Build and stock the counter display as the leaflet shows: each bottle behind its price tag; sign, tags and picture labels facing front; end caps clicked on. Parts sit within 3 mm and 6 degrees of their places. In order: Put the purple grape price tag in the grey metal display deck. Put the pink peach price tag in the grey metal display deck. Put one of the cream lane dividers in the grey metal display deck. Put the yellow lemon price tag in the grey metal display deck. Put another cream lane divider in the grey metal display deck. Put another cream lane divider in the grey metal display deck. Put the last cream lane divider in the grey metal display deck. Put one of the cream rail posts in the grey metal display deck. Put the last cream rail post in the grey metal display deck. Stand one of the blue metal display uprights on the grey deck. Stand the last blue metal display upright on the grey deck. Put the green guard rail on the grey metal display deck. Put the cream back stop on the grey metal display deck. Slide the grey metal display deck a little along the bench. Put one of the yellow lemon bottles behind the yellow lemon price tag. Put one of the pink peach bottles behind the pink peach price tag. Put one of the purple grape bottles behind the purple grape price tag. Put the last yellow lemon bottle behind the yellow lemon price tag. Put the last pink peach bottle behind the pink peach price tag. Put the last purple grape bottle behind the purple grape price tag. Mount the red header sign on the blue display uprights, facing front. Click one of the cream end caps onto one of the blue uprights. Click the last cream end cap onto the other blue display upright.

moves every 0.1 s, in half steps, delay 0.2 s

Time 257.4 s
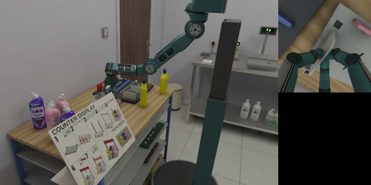C524 R449661598483598506482503402000t500489653i506504651m493504652e520597570

Rt500499499i502501499m498501499
R500502500499500498500t500499499
Rt500494499i507504500m492504500
Rt500493499i510506501m491505501
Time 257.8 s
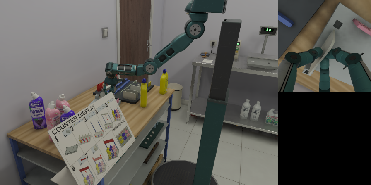C524 R449661598483598506482503402005t500486654i508504652m492505652e521597570

Rt500495499i508504501m493504501
Rt500499500i504502501
Rt500501500
hold
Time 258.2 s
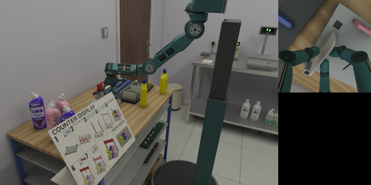C524 R449661598484598506482503402021t500480652i516509652m484509652e520597570

Rt500501500
hold
R500490500
R500470500
R503454505
R512450518498498496500
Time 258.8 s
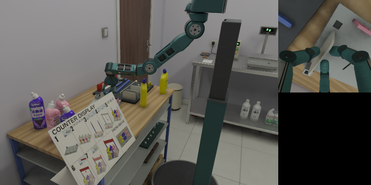C524 R449661598483598506482503402022t500481653i517510652m483510653e520597570

R526452540493496490500
R542460566488494486500
R554468584486494482500
R562476594484494479500
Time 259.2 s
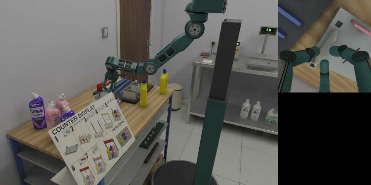C524 R451651602486599504483501401021t500481653i517510652m483510653e521598572

R565482597485494481500
R571488594489494483500
R575496589493494488500
R577502586496494493500
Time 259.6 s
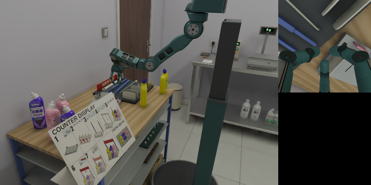C524 R462646618498600494486494401021t500481653i517510652m483510653e523596584

R581506584500494496500
R582508581504492498500
R584512580504492500500
R585516579504492500500
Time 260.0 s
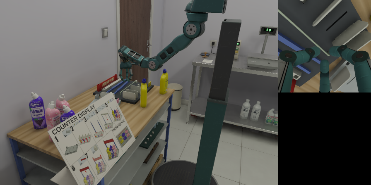C524 R480646638506599489491489401021t500481653i517510652m483510653e531599593

R584516577505492502500
R584518577505492502500
R584518577506490503500
R586520576507488505500
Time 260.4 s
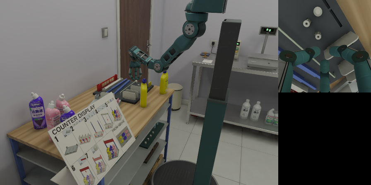C524 R498648654506599492497492400021t500481653i517510652m483510653e541604598

R586524572509488504500
R580528569510488506500
R566532555508488507500
R542536536
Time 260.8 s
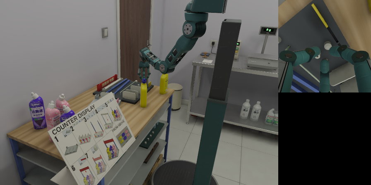C524 R515653670504600497505497400021t500481653i517510652m483510653e552607601

R521532518504496503500
R508520507
hold
hold
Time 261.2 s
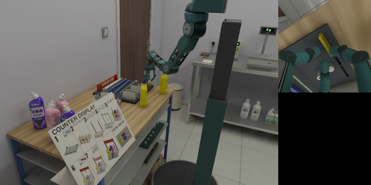C524 R525659678500600500511500401021t500481653i517510652m483510653e558609603

R499516498
R500532500
R500538500499500498500
R498530501
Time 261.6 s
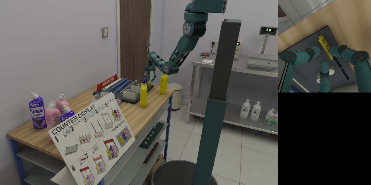C524 R525661678500600501511501401021t500481653i517510652m483510653e559609602

R497518499
hold
hold
Rt500503500i498499500m503498500
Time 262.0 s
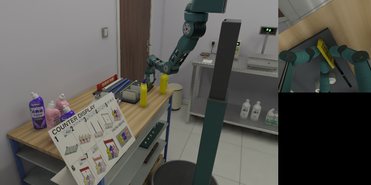C524 R525668678501600501511500401021t500481653i517510652m483510653e559609603

Rt500505500i496498500m505497500
Rt500505500
Rt500505500i496498500m505497500
Rt500505500i496498500m505497500
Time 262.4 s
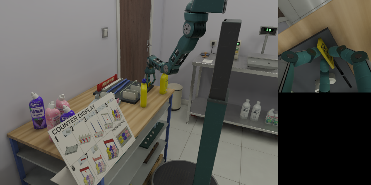C524 R525668678501600501511501401015t500485653i515508652m486508653e559609602

Rt500505500i496498500m505497500
Rt500505500i499500500m505497500
Rt500500499m506497499
R501500502t500505497i493496496m507496496
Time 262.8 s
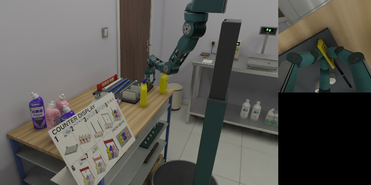C524 R525668678501600501511501401007t500490653i512507653m491505653e559609602

Rt500512493i481489489m515491489
Rt500519489i474485482m523487481
Rt500520488i473484480m525486480
hold
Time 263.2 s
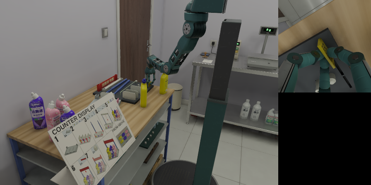C524 R525668679501600501511501401002t500492651i511506652m494504652e559609603

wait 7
R499498498
hold
R500496500
R501478502
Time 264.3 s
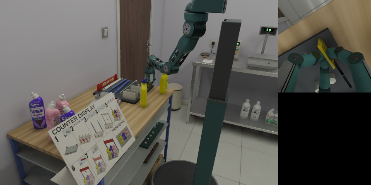C524 R525668678501600501511501401001t500493651i511506652m494503652e559609602

R500458500
R486448487497500499500
R471450470496502497500
R451454451494502494500
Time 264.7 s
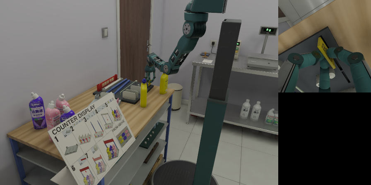C524 R525662678501600501511501401001t500493651i511506652m494503652e559609602

R436458435492502493500
R426462426491500491500
R425468422493500490500
R424472421493500490500
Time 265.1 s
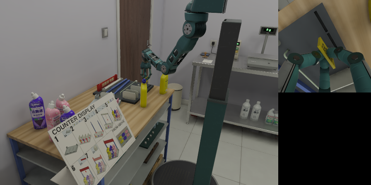C524 R515653668504600497510496401001t500493651i511506652m494503652e554608600

R423474419493500490500
R424478418493498490500
R425480415494498492500
R426484413494496492500
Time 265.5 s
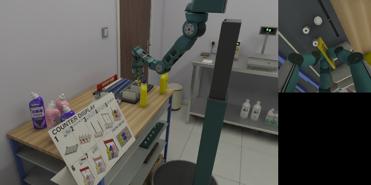C524 R499647651511599492509491401001t500493651i511506652m494503652e544606597

R428486412492496493500
R431490410492494493500
R437492407492494493500
R442496404495494496500
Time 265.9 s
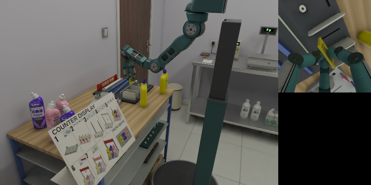C524 R484644633517598488511486402001t500493651i511506652m494503652e533602591

R446500399498492501500
R455504395501490502500
R460506392502490504500
R465506392505490504500
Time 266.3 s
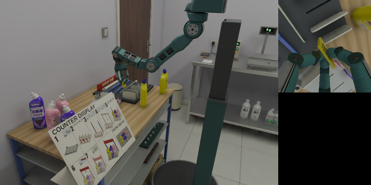C524 R472643613520597487516483403001t500493651i511506652m494503652e525598583

R467508391505490504500
R468508390505492504500
R473508390505492504500
R476508388506492506500
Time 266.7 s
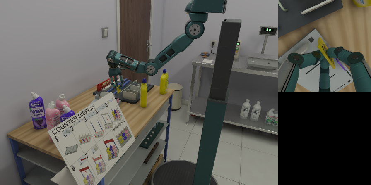C524 R464645591518598492524487404001t500493651i511506652m494503652e523599571

R481508388504492507500
R484510389505492509500
R486514389504492512500
R488522388503494514500
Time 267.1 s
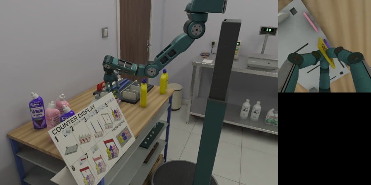C524 R459646568514599496529492405001t500493651i511506652m494503652e522599559

R493530393503496514500
R494540408503496514500
R496548429500498513500
R498550462
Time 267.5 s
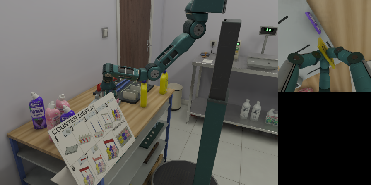C524 R457651548506600500534498406001t500493651i511506652m494503652e523599548

R501542488
R498524501
hold
hold
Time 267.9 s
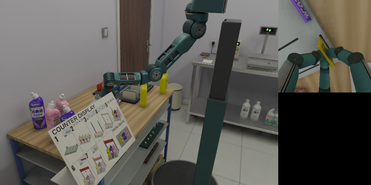C524 R456661538500600500534500406001t500493651i511506652m494503652e524599543

hold
hold
R499502503494500494500
R498504505492502489500
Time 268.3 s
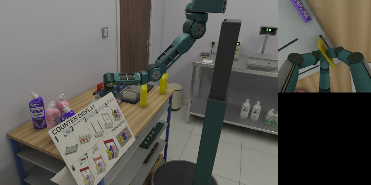C524 R456661538500600500534500406001t500493651i511506652m494503652e524598543

R497504504493502490500
R498504501
hold
R500500500
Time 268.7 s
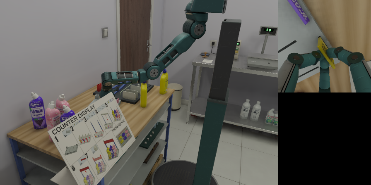C524 R456662539506600496533494406001t500493651i511506652m494503652e521596544

R502502499
hold
R501504502
R499502503
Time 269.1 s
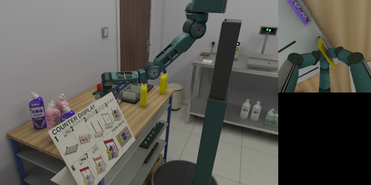C524 R456663539506600496533494406001t500493651i511506652m494503652e521596544

R499504503504500500500
R499506498506500499500
R500508496508500498500
R500510496508500498500
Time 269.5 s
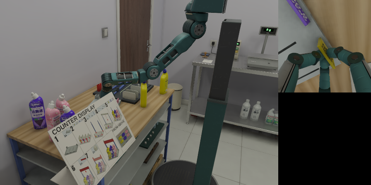C524 R456663539506600497533496406001t500493651i511506652m494503652e521596544

R501510497
R499510498
R500510500
R500508500
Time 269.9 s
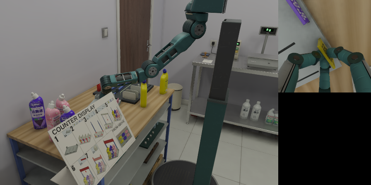C524 R456665539507600502534499406000t500493651i511506652m494503652e519592542

hold
R500502500
hold
hold
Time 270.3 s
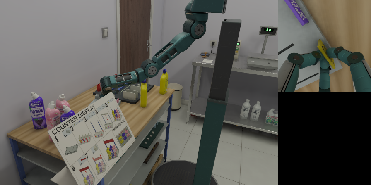C524 R456667539507600501534499406000t500493651i511506652m494503652e518592541

Rt500516490i476486483m521488483
Rt500505496i487492492m509495492
Rt500492500i500500498m495503499
Rt500488501i505503500m490506501
Rt500487502i506503500m489507502
Ri506503501m489506502
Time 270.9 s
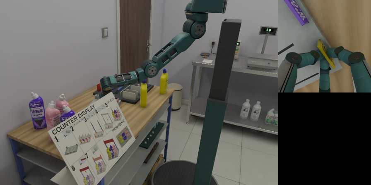C524 R456667539507600501534499406005t500490650i512507652m492504650e518592541

Rt500498501i502501501m496502501
Rt500501500
Rm502499500
hold
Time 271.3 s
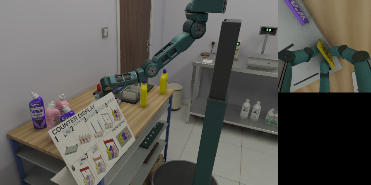C524 R456667539507600501534499406024t500480653i517510653m482510653e518592541

hold
hold
R500488500
R500466500
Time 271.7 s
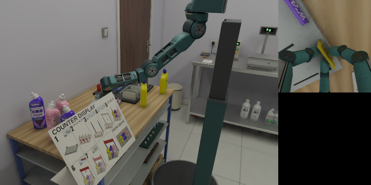C524 R456667538507600501534499406021t500481652i516510653m484509653e518592541

R499456503499504503500
R498462510497512504500
R495474516494522506500
R491484521491532509500
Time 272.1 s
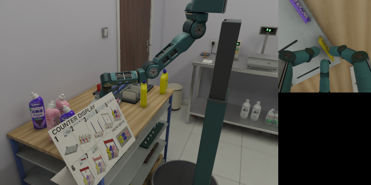C524 R456661539506600501532499405021t500481652i516510653m484509653e520594542

R493492524490536510500
R492494527490538510500
R492496527490538512500
R492496527490538512500
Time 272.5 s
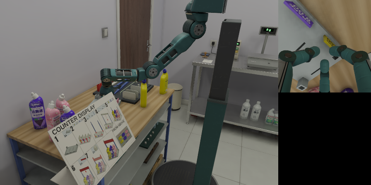C524 R454657543499600494510494401021t500481652i516509653m484509653e520595545

R494498526490538512500
R494498526490538512500
R494502528490536512500
R494502528489536513500
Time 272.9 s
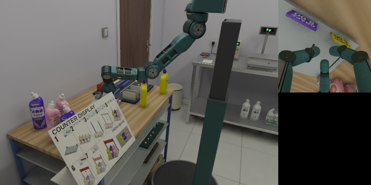C524 R452657548487599489484487402021t500481652i516509653m484509653e521597550

R495500530489536513500
R497500529489538513500
R497500529489538513500
R497502529488536511500
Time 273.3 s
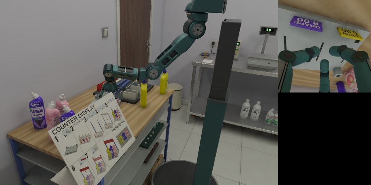C524 R451657554475596487461477411021t500481652i516509653m484509653e523600554

R497500529489536513500
R500500530489536513500
R502500529489536513500
R500500530489536513500
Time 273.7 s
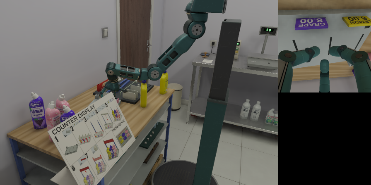C524 R450657560463592487441466426021t500481652i516509653m484509653e526603558

R502500529487536514500
R502498529486536512500
R503498528486536512500
R505496527489536513500
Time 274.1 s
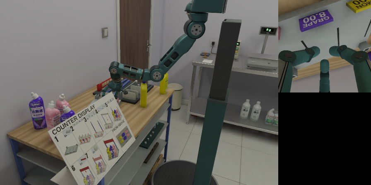C524 R450657566451587491429454447021t500481652i516509653m484509653e530606562

R508498528489536513500
R507496526488536511500
R509496525486536512500
R510494524488536511500
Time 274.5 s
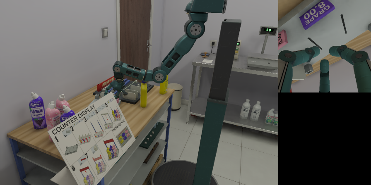C524 R451656572442582498422444471021t500481652i516509653m484509653e535609564

R513494525487538509500
R513492525487538509500
R515494524487536509500
R517494523487536509500
